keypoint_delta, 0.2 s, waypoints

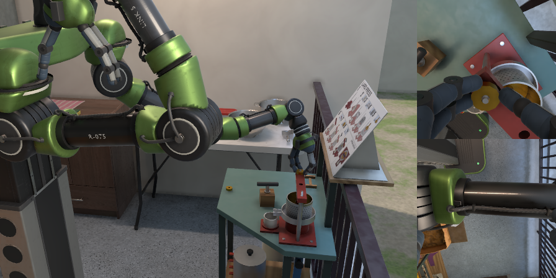R -249 192 752, 0 100 0, 98 0 -20, 126, tips 0 -75 146, 12 74 147, -12 74 147. L 350 741 1391, 0 100 1, 60 1 -80, 20, tips 0 21 144, 12 -13 145, -12 -20 147. Base. Camera 1762, 0 40 92, 100 1 0

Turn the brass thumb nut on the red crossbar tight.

L500500500504501493495501505t500505499i500493499m500495499 B500500500
